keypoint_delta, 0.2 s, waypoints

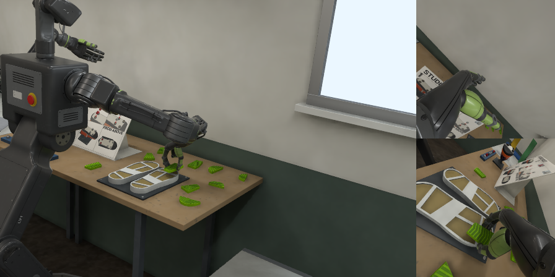R -83 680 1737, 5 100 0, -83 4 55, 38, tips 15 21 124, 24 74 125, 6 75 125, -10 41 60, -22 40 55. L -497 281 2135, 98 16 -15, -7 -43 -90, 96, tips 15 12 123, 21 -106 124, 4 -106 125, -13 -107 122, -28 -104 102. Base. Camera 1545, 3 30 95, 100 -9 0

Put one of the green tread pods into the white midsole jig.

R500482500487500509512499492t501513498i500495499m500493499r500501499l500501498 L500500500 B500500500
